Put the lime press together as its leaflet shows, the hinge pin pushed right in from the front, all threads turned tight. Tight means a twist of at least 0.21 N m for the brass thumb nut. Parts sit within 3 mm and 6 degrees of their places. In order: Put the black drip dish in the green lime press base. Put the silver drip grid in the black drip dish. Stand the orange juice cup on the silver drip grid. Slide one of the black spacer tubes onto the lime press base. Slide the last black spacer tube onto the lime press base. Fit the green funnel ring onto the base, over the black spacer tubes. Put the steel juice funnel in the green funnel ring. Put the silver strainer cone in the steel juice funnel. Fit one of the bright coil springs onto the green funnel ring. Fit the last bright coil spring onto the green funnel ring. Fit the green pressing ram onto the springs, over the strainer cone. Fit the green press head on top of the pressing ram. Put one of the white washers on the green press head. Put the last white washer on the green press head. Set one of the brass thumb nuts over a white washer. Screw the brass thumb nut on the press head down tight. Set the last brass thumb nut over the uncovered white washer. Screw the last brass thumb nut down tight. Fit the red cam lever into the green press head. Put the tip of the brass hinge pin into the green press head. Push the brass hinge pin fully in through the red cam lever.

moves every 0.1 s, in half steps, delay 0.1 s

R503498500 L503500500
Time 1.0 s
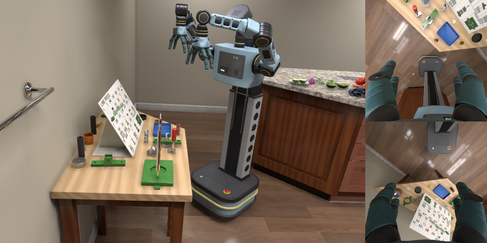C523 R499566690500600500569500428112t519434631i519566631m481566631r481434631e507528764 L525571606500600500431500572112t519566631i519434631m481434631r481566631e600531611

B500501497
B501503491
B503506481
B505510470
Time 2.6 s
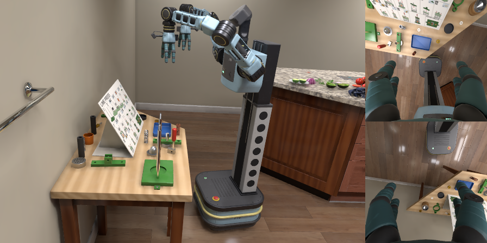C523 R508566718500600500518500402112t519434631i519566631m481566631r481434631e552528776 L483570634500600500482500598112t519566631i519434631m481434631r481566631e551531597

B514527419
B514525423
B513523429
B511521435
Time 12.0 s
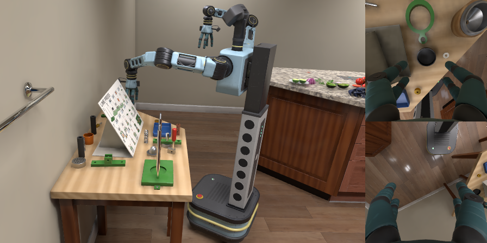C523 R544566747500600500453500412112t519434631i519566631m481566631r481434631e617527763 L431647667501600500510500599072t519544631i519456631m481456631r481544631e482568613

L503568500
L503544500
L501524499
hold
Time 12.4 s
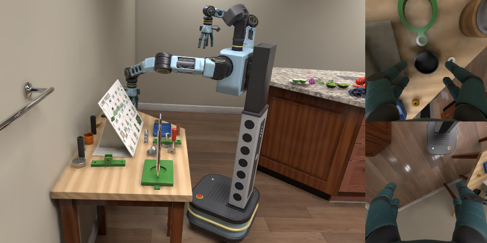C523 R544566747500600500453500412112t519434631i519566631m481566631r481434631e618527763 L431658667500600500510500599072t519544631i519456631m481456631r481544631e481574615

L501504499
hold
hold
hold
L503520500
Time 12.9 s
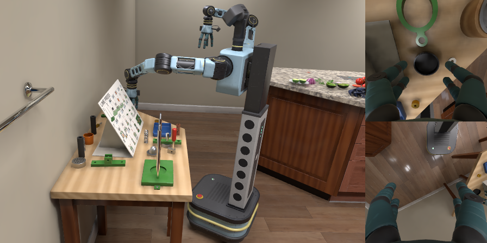C523 R544566747500600500453500412112t519434631i519566631m481566631r481434631e617527763 L431659667500600500511500599072t519544631i519456631m481456631r481544631e481575615

L503542500
L503558500
L503556500
L503538500
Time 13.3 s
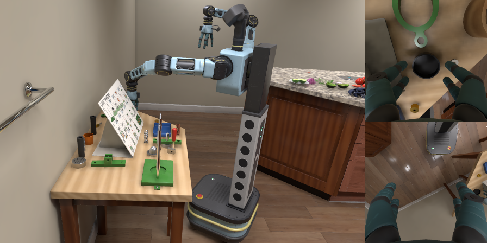C523 R544566747500600500453500412112t519434631i519566631m481566631r481434631e617527763 L431663667500600500511500599072t519544631i519456631m481456631r481544631e481578617

L503520500
hold
Lt500494500i500507500m500507500r500494500
Lt500488500i500513500m500513500r500488500
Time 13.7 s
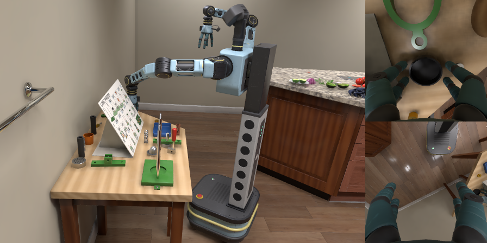C523 R544566747500600500453500412112t519434631i519566631m481566631r481434631e618527763 L432668667500600500511500599072t519544631i519456631m481456631r481544631e481581618

Lt500488500r500488500
Lt500499500i500502500m500502500r500498500
Lt500496499i500507499m500507499r500494499
Lt500491499i500514498m500514498r500488498
Lt500489498i500517497m500517497r500484497
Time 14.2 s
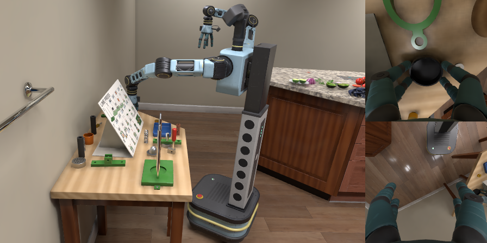C523 R544566747500600500453500412112t519434631i519566631m481566631r481434631e617527763 L432669667500600500511500599054t519536631i519465631m481465631r481535631e481581618

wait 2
R501494499 L501494499r500486498
R501482499e497482500 L501480499e500482506
R501462499e497464500 L501462499e500464506
R503446497e497448500 L503444497e501448504
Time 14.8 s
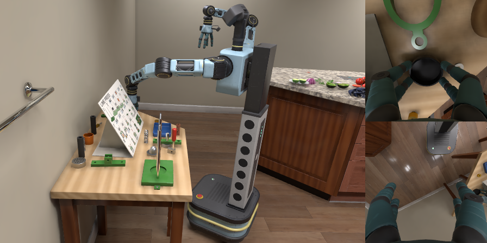C523 R544565747500600500453500412112t519434631i519566631m481566631r481434631e617527762 L431668667500600500511500599053t519535630i519466631m481465631r481534631e481580618

R504438499e497440500 L503438497e500444503
R503442497e497440500 L503442497e501444504
R501456499e499450501 L501454499e501458507
R501474499 L501474499
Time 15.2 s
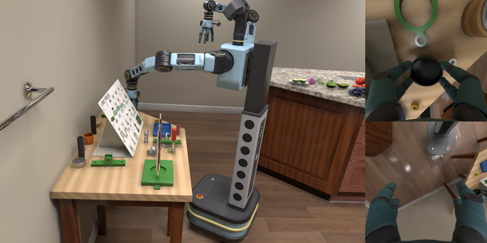C523 R544557747500600500453500412112t519434631i519566631m481566631r481434631e617519762 L431659667500600500511500599053t519535630i519466631m481465631r481534631e481572618

hold
hold
hold
hold
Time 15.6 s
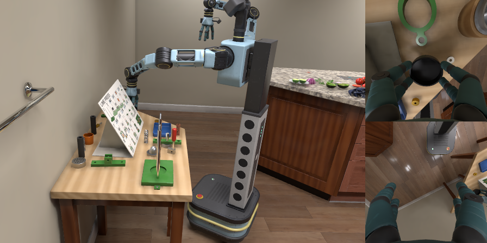C523 R544554747500600500453500412112t519434631i519566631m481566631r481434631e617515763 L431656667500600500511500599053t519535630i519466631m481465631r481534631e481568619

hold
L503482497
L501460499
L501428499
L503398500
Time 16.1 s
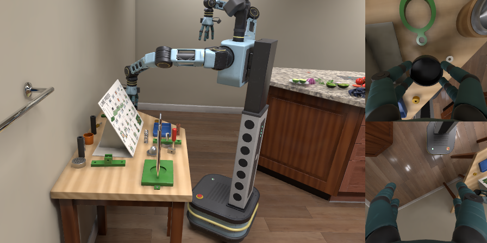C523 R544554747500600500453500412112t519434631i519566631m481566631r481434631e618515762 L431653667500600500511500599053t519535630i519466631m481465631r481534631e481567618

L503378500
L504368499
L504370496499496499500
L506376489499494499500
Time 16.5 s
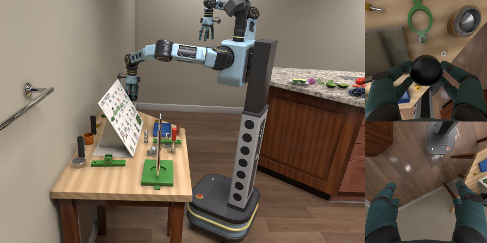C523 R544554747500600500453500412112t519434631i519566631m481566631r481434631e618515763 L431635667499600501510500599053t519535630i519466631m481465631r481534631e481558613

L511390471499488499500
L519404450499484499500e515448445
L530420421499480499500e522452417
L538432397499476499500
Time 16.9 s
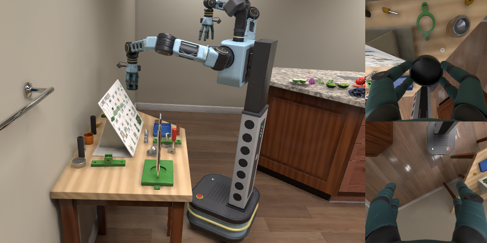C523 R544554747500600500453500412112t519434631i519566631m481566631r481434631e617515763 L433618663499600500504500600052t519535630i519466631m481465631r481534631e483550607

L546448376499474499500e536490371
L548458366499472499500
L550468359500472497500
L550472359500472497500
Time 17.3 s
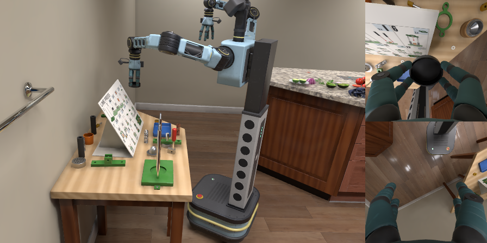C523 R544554747500600500453500412112t519434631i519566631m481566631r481434631e617515763 L439610644499600500491500600052t519535630i519466631m481465631r481534631e488546589

L550476359500472497500e567550378
R503500500 L551478361499472499500e572556390
L551478358499472499500
L551476358497472497500
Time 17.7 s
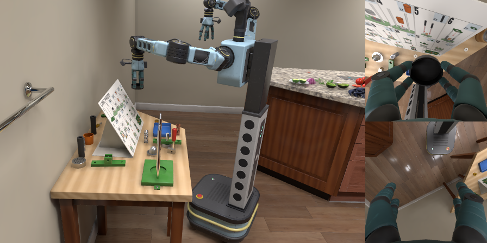C523 R544554746500600500453500412112t519434631i519566631m481566631r481434631e617515763 L446606623499600501476499597052t519535630i519466631m481466631r481534631e498552568

L551476358497472497500
L551478358497472497500
L552478359497472497500
L552480359497472497500
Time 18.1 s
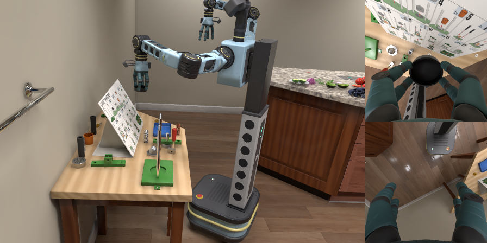C523 R544554746500600500453500412112t519434631i519566631m481566631r481434631e617515763 L454603601499600501462499592052t519535630i519466631m481466631r481534631e511563555

L552478359497472497500
L549480365497474497500e575540472
L538484400
hold
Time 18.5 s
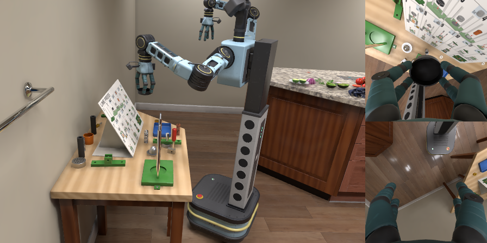C523 R544554746500600500453500412112t519434631i519566631m481566631r481434631e617515763 L461599579499600501449499586052t519535630i519466631m481466631r481534631e524574549

L512494475497496500500
hold
hold
L503498500
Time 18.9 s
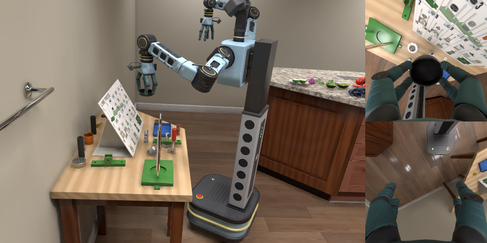C523 R544554747500600500453500412112t519434631i519566631m481566631r481434631e617515763 L463599574499600500446500584052t519535630i519466631m481466631r481534631e528574548

hold
hold
L503498503
hold
hold
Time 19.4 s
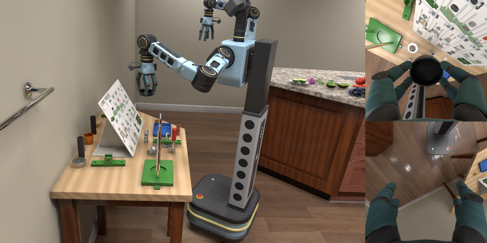C523 R544554746500600500453500412112t519434631i519566631m481566631r481434631e617515763 L463599574499600500446500584052t519535630i519466631m481466631r481534631e528574548

hold
hold
L517490460500492500500e523498492
L532484416500482500500e544492486
L544478380500476500500e569486480
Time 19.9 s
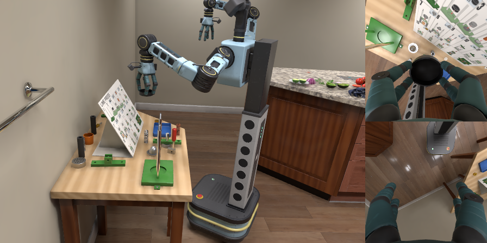C523 R544554747500600500453500412112t519434631i519566631m481566631r481434631e617515763 L464598572499600500445500584052t519535630i519466631m481466631r481534631e528574548

L551476363500474500500e570480482
L552474359499472499500e570476484
L552474359499472499500e563470488
L551476361497472500500e558456490
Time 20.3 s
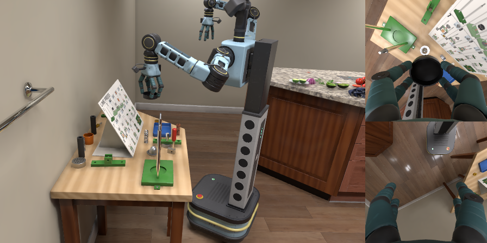C523 R544554746500600500453500412112t519434631i519566631m481566631r481434631e617515762 L471595552500600501434499575052t519535630i519466631m481466631r481534631e539572545

L551480361497472500500e556448492
Re499498499 L551488363497474500500e551438496
L549498368497474500500e544432500
L543516384497476500500e535436503
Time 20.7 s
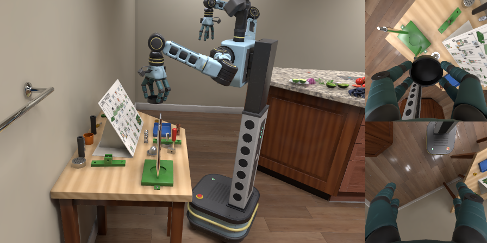C523 R544554746500600500453500412112t519434631i519566631m481566631r481434631e617515762 L478593530500600501424500564052t519535630i519466631m481466631r481534631e547565544

L536532404496478501500e528446504
L527554429497482503500e521472502
L519576450497484503500
L512600472499488501500
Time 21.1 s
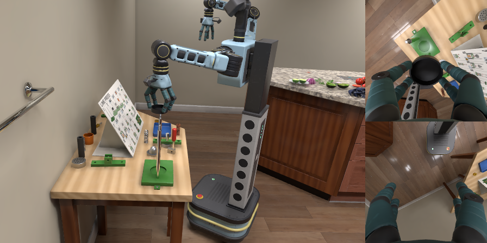C523 R544554746500600500453500412112t519434631i519566631m481566631r481434631e617515762 L483598516500600500417500555052t519535630i519466631m481466631r481534631e552557544

L509618486
L504630496
L503634500e501530499
L503634500e496532498
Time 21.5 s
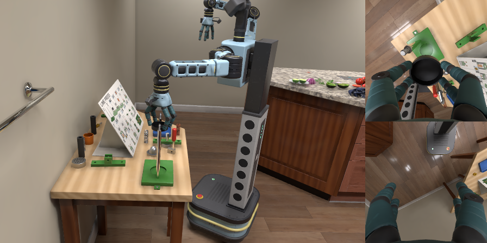C523 R544554746500600500453500412112t519434631i519566631m481566631r481434631e617515762 L484617513500600500414500552052t519535630i519466631m481466631r481534631e554559544

L503634500t499491499i501515497m501516497r501486498e489536497
L503634500i501515497m501516497r501486498e482536501
L503634503i501515497m501516497r501486498
L503624503i501515497m501516497r501486498
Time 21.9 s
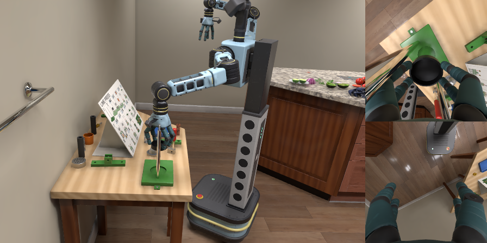C523 R544554746500600500453500412112t519434631i519566631m481566631r481434631e617515762 L484638513500600500414500552053t518535631i519466631m481466631r481534631e552564543

L501612501i501515497m501516497r501486498
L503594500i501515497m501516497r501486498
L501576501i501515497m501516497r501486498
L503550500i501515497m501516497r501486498
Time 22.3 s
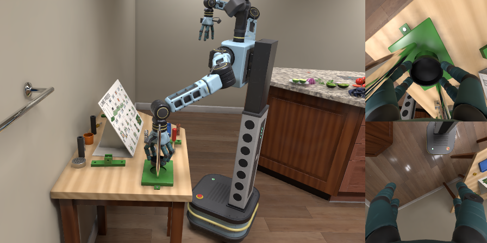C523 R544554746500600500453500412112t519434631i519566631m481566631r481434631e617515762 L484656513500600500414500552053t518535631i519466631m481466631r481534631e547569544

Li501515497m501516497r501486498e494512503
Li501515497m501516497r501486498
Li501515497m501516497r501486498
Li501515497m501516497r501486498
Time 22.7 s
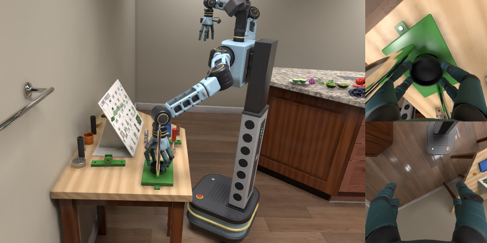C523 R544554746500600500453500412112t519434631i519566631m481566631r481434631e617515762 L484661512500600500414500552053t518535631i519466631m481466631r481534631e544571544

Li501515497m501516497r501486498
Li501515497m501516497r501486498
hold
L501498501
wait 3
L500502503
L501506504
L501508504
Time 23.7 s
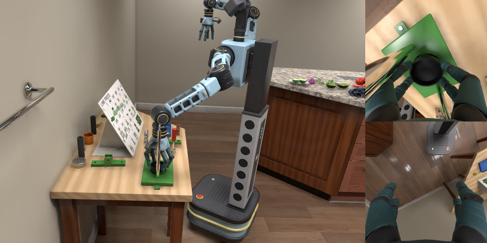C523 R544554746500600500453500412112t519434631i519566631m481566631r481434631e617515762 L484661513500600500414500552053t518535631i519466631m481466631r481534631e544571544

L501510504
L501510501
L501512501
L501512501
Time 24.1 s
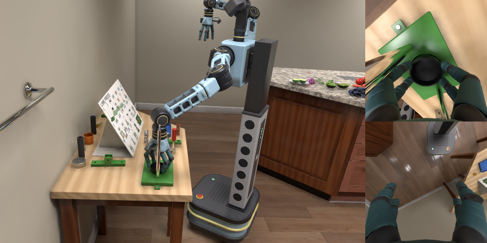C523 R544554746500600500453500412112t519434631i519566631m481566631r481434631e617515762 L483663513500600500414500552053t518535631i519466631m481466631r481534631e544572544

L501512501
L501512501
L503512500
hold
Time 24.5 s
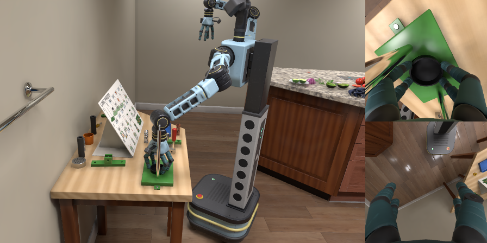C523 R544554746500600500453500412112t519434631i519566631m481566631r481434631e617515762 L483665513500600500414500552053t518535631i519466631m481466631r481534631e543572544

L501498501
hold
hold
hold
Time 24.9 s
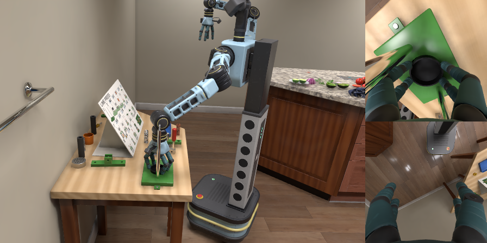C523 R544554746500600500453500412112t519434631i519566631m481566631r481434631e617515762 L483666513500600500414500552053t518535631i519466631m481466631r481534631e542572544

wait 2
Li501514497m501515497r501487498
Lt500496499i500507499m500507499r500494499
Lt500501500i500499500m500499500r500501500
Lt500502500i500498500m500498500r500502500
Lt500504500i500496500m500496500r500504500
Lt500504500i500496500m500496500r500504500
hold
